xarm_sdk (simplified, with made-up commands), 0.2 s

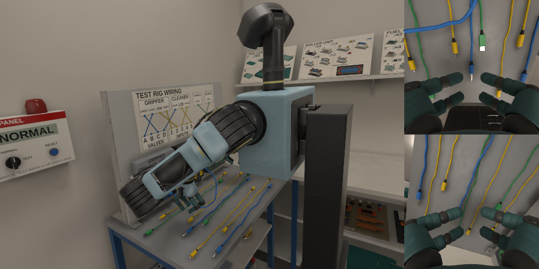R 396 -360 137, 0 1 -100, 91 42 0, 24, tips 19 -20 109, 19 20 109, -19 21 109, -19 -21 109. L 373 81 92, 0 0 -100, -100 0 0, 24, tips 19 20 109, 19 -20 109, -19 -20 110, -19 20 109. Base. Camera -187 670 602, 60 -77 -23, -80 -60 -8
right.set_servo_cartesian([396.0, -359.9, 136.6, 179.8, -0.2, 114.8])
right.set_gripper_position(185)
right.move_thumb(18.6, -20.1, 109.0)
right.move_index(18.6, 20.4, 109.1)
right.move_middle(-18.6, 20.7, 109.0)
right.move_ring(-18.6, -20.7, 109.0)
left.set_servo_cartesian([372.9, 80.5, 91.8, -179.8, 0.2, -89.8])
left.set_gripper_position(182)
left.move_thumb(18.6, 20.2, 109.2)
left.move_index(18.6, -19.9, 109.2)
left.move_middle(-18.6, -19.9, 109.6)
left.move_ring(-18.6, 19.8, 109.1)
base.move(0.0, 0.0, 0.0)

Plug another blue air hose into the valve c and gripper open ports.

right.set_servo_cartesian([384.5, -406.6, 113.7, 179.8, -0.3, 101.8])
right.set_gripper_position(188)
right.move_thumb(18.6, -20.4, 109.3)
right.move_index(18.6, 20.4, 109.2)
right.move_middle(-18.6, 21.1, 109.1)
right.move_ring(-18.6, -21.2, 109.3)
left.set_servo_cartesian([373.0, 80.8, 91.8, -179.8, 0.1, -89.9])
left.move_thumb(18.6, 20.3, 109.2)
left.move_index(18.6, -19.9, 109.1)
left.move_middle(-18.6, -20.0, 109.5)
left.move_ring(-18.6, 19.9, 109.0)
base.move(0.1, 0.0, 0.0)
